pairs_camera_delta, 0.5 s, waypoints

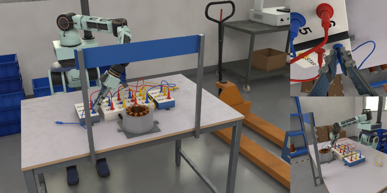R -252 46 1528, -51 85 15, 37 38 -85, 11. Base. Camera 1546, -3 -91 -41

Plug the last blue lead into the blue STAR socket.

position x=+1 y=+10 z=+5 rotation rx=+0.2 ry=+0.2 rz=-0.3 grip=-11 | base forward=+0 left=+0 turn_left=+0.0
